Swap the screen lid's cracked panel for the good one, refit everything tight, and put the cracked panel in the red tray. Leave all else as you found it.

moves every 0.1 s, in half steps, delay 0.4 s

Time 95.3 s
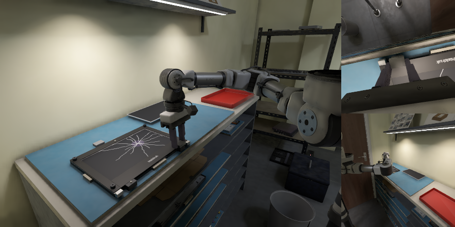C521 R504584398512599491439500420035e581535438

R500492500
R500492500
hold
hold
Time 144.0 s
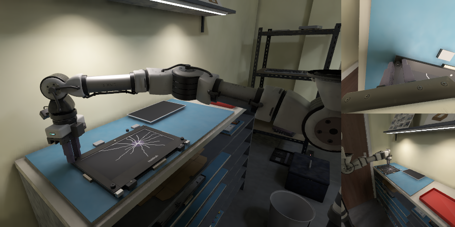C521 R421583375500600499547501588021e510527392

R500500500500628500500
R500500500500626500500
R500500500500626500500
R500500500499620498500
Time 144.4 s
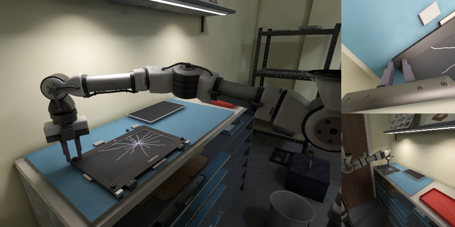C521 R421583376499600499596501529021e511526392

R500500500499580498500
R500500500
hold
hold
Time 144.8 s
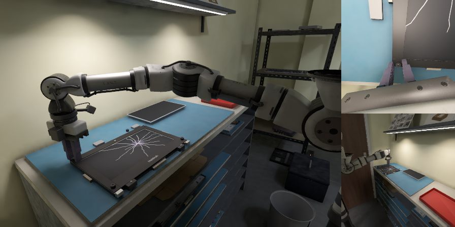C521 R421583376499600500583501445021e511524391

R500500500500498500479
R500500500500496500500
R500500500500494500500
R500500500500486500500
R500500500500448500500
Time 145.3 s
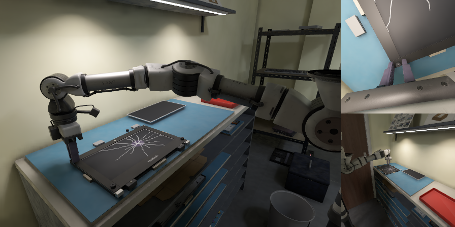C521 R421583375500600499568500426021e511524391

R500500500501404502500
R500500500501378502500
R500500500500372500500
R500500500500372500500
